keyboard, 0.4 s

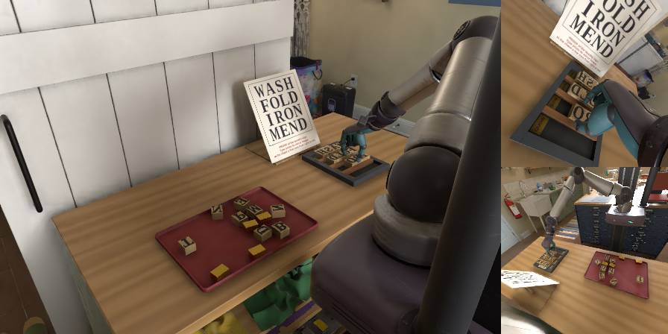R 312 587 1102, -1 100 0, -60 -1 80, 25, tips 15 20 124, 14 75 125, 7 45 62, -10 43 56, -22 42 51. Base. Camera 636, -2 49 87, 100 3 0

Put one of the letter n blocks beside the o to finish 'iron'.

> a55 r21 s33 k1 e3 j1 x1 thumb 0 -1 0 index 1 0 0 middle -1 -1 9 ring 0 -3 8 little 0 -2 5
